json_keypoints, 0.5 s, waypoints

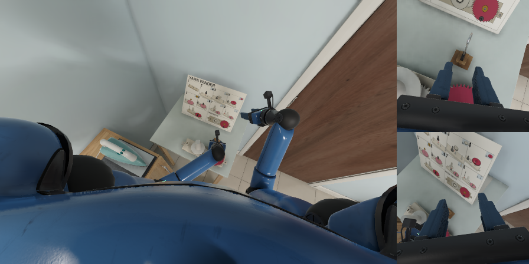R 530 -174 347, 59 35 -73, 51 -86 0, 52. L 461 -52 94, 62 -3 -79, -5 -100 -1, 36. Base. Head 9 62. Camera 94 10 905, 46 8 -88, 16 -99 0
{"right": {"points": [459.1, -215.3, 434.7, 511.4, -142.7, 347.1, 548.1, -204.3, 347.2]}, "left": {"points": [386.5, -48.9, 188.6, 459.2, -80.0, 94.1, 462.1, -24.1, 94.5]}, "base": [0.0, 0.0, 0.000], "head": [0.162, 1.084]}

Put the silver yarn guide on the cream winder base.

{"right": {"points": [459.8, -214.9, 435.1, 512.1, -142.6, 347.2, 548.5, -204.5, 347.3]}, "left": {"points": [424.8, -49.0, 169.1, 497.1, -81.2, 74.7, 500.3, -25.4, 74.7]}, "head": [0.160, 1.084]}
